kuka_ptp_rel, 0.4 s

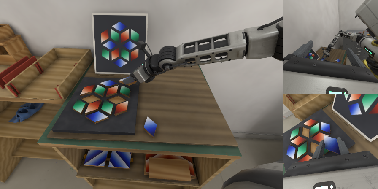R joints 100 55 -118 103 -112 21 28, 561 -182 89, 62 45 -65, 59 -81 1, 42. L joints 75 42 -13 88 -47 86 -47, 402 184 503, -3 -100 -7, -93 5 -37, 110. Torso joints 412. Base. Head -25 43. Camera 115 -35 430, 66 -31 -68, -42 -91 0

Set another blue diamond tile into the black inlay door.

R: PTP_REL {A1 -7.30, A2 -12.16, A3 9.37, A4 -0.93, A5 -17.02, A6 10.58, A7 20.80}
R: GRIP(31.8)
L: PTP_REL {A1 0.24, A2 -0.05, A3 -0.08, A4 -0.16, A5 -0.01, A6 0.04, A7 0.08}
SET_torso({t1 -1.1})
